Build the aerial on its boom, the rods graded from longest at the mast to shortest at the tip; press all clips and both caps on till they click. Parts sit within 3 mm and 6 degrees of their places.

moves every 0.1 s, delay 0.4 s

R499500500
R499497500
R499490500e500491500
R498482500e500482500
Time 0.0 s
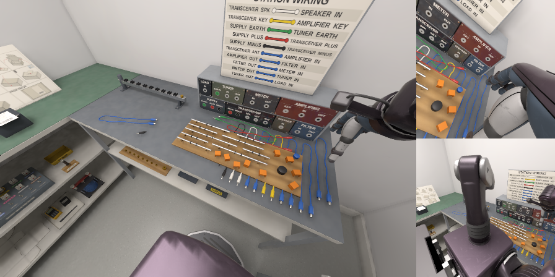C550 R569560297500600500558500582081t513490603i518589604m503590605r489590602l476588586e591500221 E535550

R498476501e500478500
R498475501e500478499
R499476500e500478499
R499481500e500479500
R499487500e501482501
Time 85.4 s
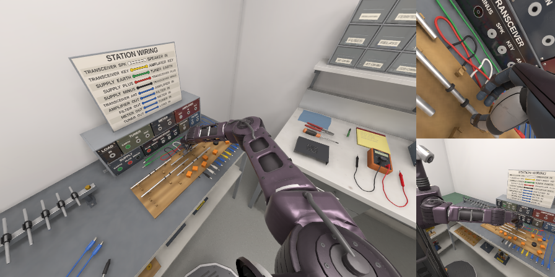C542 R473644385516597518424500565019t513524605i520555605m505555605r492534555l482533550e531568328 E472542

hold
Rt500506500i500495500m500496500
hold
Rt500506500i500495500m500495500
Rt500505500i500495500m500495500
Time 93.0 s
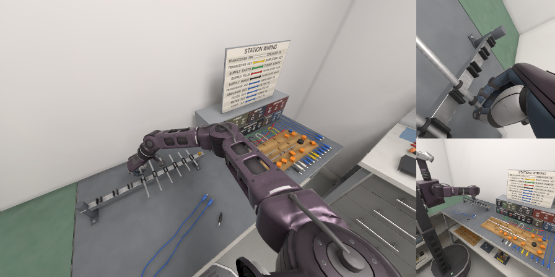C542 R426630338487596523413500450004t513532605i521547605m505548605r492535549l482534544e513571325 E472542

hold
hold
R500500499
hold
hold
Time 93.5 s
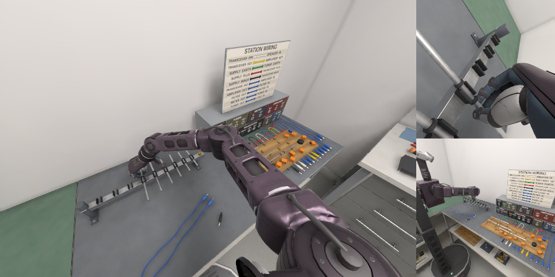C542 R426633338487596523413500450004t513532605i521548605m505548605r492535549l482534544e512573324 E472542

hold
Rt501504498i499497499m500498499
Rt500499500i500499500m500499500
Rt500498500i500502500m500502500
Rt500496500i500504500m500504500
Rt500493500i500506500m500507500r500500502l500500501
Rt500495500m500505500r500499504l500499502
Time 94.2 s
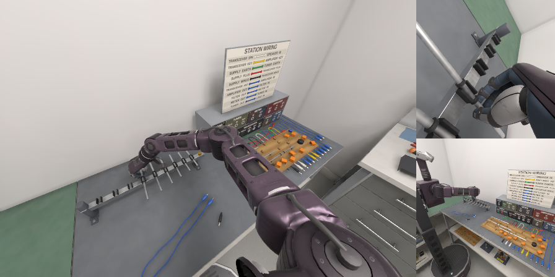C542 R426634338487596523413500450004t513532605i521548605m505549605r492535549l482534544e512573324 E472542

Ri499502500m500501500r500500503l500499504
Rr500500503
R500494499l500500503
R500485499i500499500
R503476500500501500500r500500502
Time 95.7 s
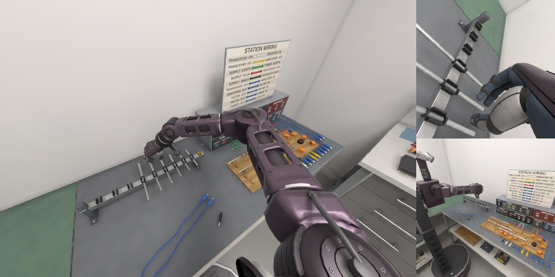C542 R446619349492596525404499471018t513524605i520555606m505555605r492534556l482533550e533561329 E472542

R555500520500520499500
R555499520500520499500
R554500518500520500500
R555500517501520500500
R556499516501520499500
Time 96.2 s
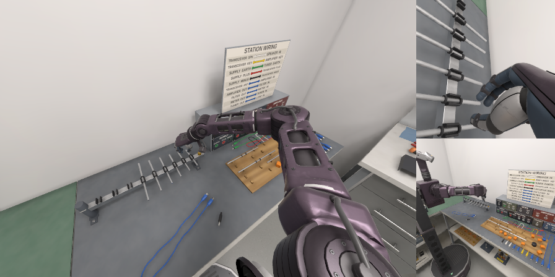C542 R476619361501597526400499507018t513524605i520555606m505555605r492534556l482533550e557557325 E472542

R557499516500520499500e528496482
R557500515500520499500
R556501514500519499500
R557503513500519499500
R555506512500519500500
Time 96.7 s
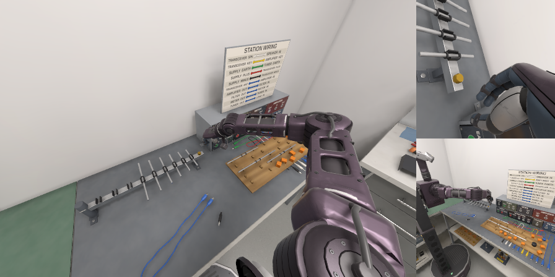C542 R506619371510597524410499543018t513524605i520555606m505555605r492534556l482533550e575557316 E472542

R552510510500517500500
R545516508500515499500
R537521506500512499500
R526524504501508500500
R517525502501505500500
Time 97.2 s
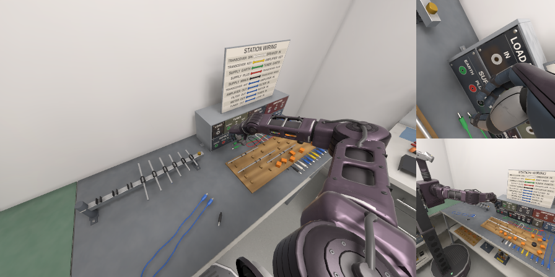C542 R537621379519597518431500572018t513524605i520555606m505555605r492534556l482533550e586558307 E472542

R509523500500503499500
R502519499
R499512499
hold
hold
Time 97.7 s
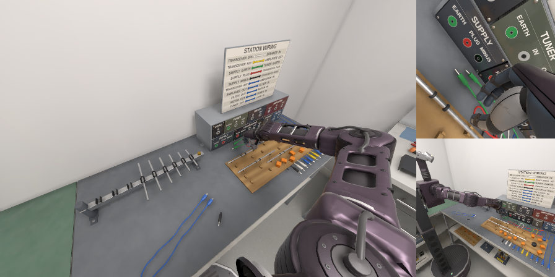C542 R556632382522597514446500584018t513524605i520555606m505555605r492534556l482533550e588560304 E472542

hold
hold
hold
R498499500
hold
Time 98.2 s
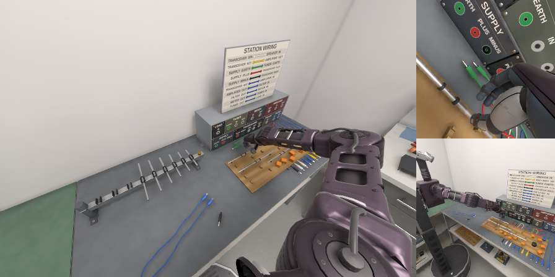C542 R557638382523596514447500585018t513524605i520555606m505555605r492534556l482533550e587562306 E472542

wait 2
R498502498
R497506498
R497509498
R498510499e495500504
R499510499
R499510499
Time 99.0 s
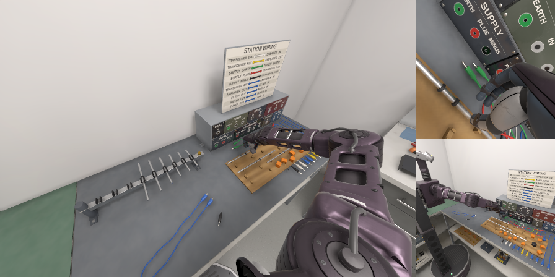C542 R556639382523596514447500585018t513524605i520555606m505555605r492534556l482533550e587562306 E472542

R500510498
R500506499
R499504499
R499503499
hold
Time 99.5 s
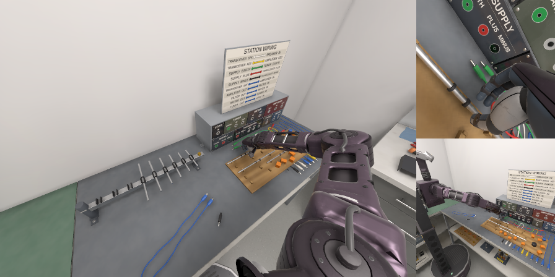C542 R555645382523596514447500585018t513524605i520555606m505555605r492534556l482533550e584564308 E472542

hold
Rt500506500i500494500m500495500
hold
Rt500506500i500493500m500495500
Rt500506500i500493500m500495500
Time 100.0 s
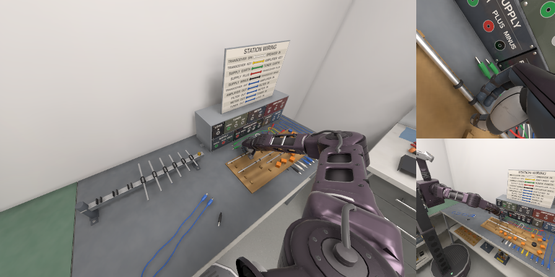C542 R556647382523596514447500585018t513524605i520555606m505555605r492534556l482533550e583565308 E472542

Rt500506500i500493500m500495500
Rt500501499i499498499m500495500
R499500499t500506498i499495498m500498499
Rt501511496i498494498m499497498r500500498l501501498
Rt501512496i499495498m499498498
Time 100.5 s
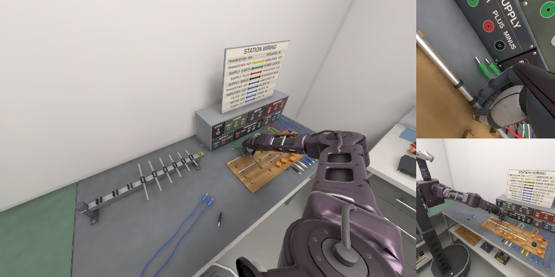C542 R556647382523596514447500585005t513530605i521547607m505548606r492534556l482533550e583565309 E472542

R500497498t501511497i499496498r500500497l501500498
R500494499l500500498
R500490499r500500498l500500498
R499487498
R499484498m500499500r500500498l500500498
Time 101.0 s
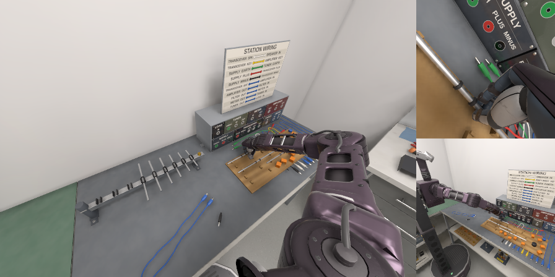C542 R556647382523596514447500585004t513530605i520545606m505547605r492534554l483533548e583565309 E472542

R499483499
R499489499
Rt503511497i499498499m500497499r499501498l500501499
R499499499
hold
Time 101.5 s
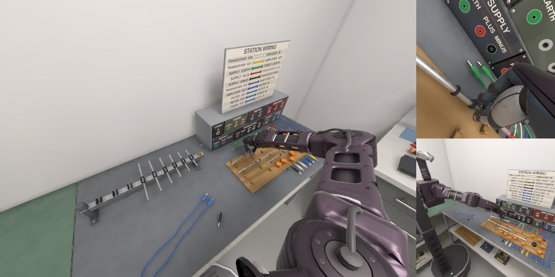C542 R556641382523596514447500585004t511529605i520544606m505547605r492533551l482533545e585563307 E472542

R498497499
R496487498
R492475496500499500500m500497498r500501499
R482468492500496500500
R471466487500492500500
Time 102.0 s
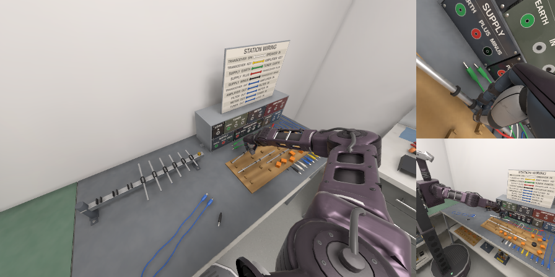C542 R556639382523596514447500585004t511529605i519544606m505547605r491534549l482534544e586562306 E472542

R458471482500489500500
R451478479500487500500
R447486478500486500500
R445492476500484500500t504512496e489496513
R444496475499483501500
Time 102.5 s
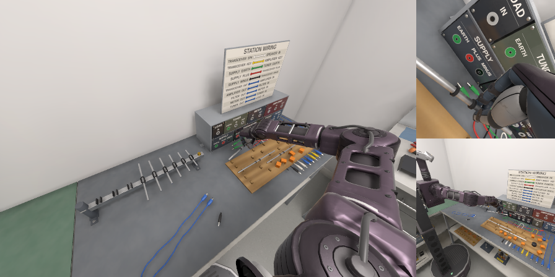C542 R546625378521596516440500580004t511529605i519544606m505547605r491535548l482534544e589559304 E472542

R445497475499483501500
R445499476500483500500
R445500477500482500500
R445500477500482500500
R444500478499482501500e468497520
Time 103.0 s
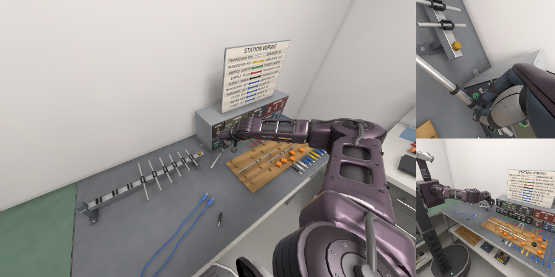C542 R517619367516596521420500560004t512530605i520544606m505547605r491535548l482534544e584557309 E472542

R444499479499482501500
R443499480500482500500
R443499480500482500500
R444499481500483501500
R443499481500483501500
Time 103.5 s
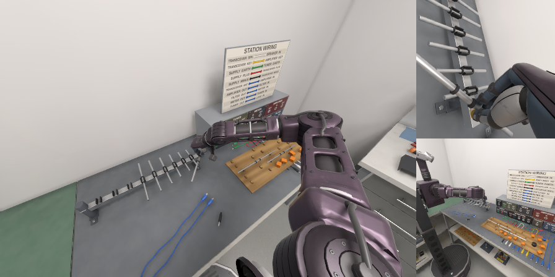C542 R488619355508597524405500531004t512530605i520544606m505547605r491535548l482534544e570557319 E472542

R444500482500484500500e452497508
R445499482500485500500
R445499481500485500500
R447499480500486501500
R450499481500488501500i500496498m500498499
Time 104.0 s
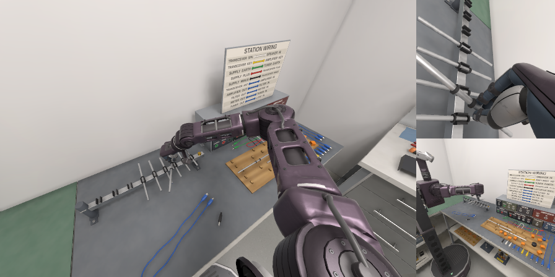C542 R457619345500597526400500498004t512530605i520545606m505547605r491535548l482534544e546557328 E472542

R455499483500490501500
R461500484500491500500e461507491
R468502486501492500500e469505490
R475503488501494500500
R483507491500496501500
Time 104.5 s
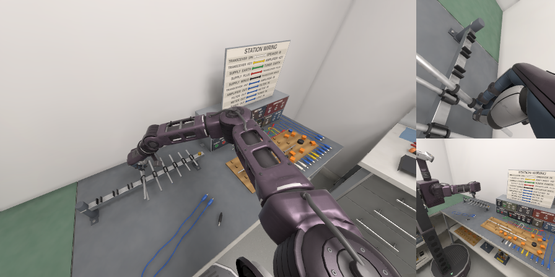C542 R429619336493597524404500473004t512530605i520544606m505547605r491535548l482534544e520559328 E472542

R491510495
R496506498
hold
hold
hold
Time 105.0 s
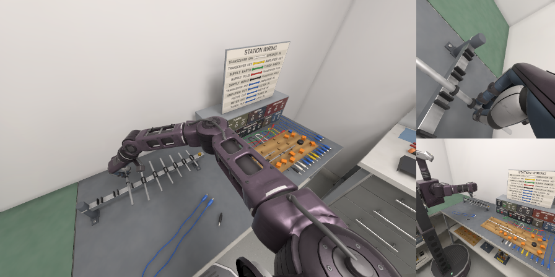C542 R415623330490597523407500463004t512530605i521544606m505548605r491535548l482534544e504564323 E472542

hold
hold
R501500499
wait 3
R499504499500499499500
R499509499499499499500
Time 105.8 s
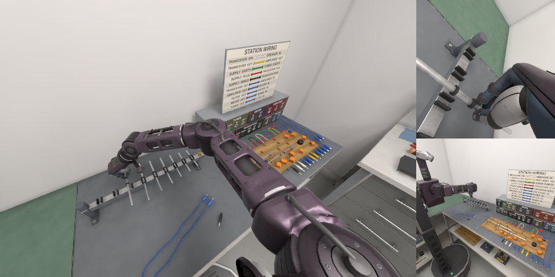C542 R414624330490597523407499463004t512530605i521544606m505548605r491535548l482534544e503565322 E472542

R499511498499500499500
R500510499
R500509499
R500508498
R499507498
R499506499
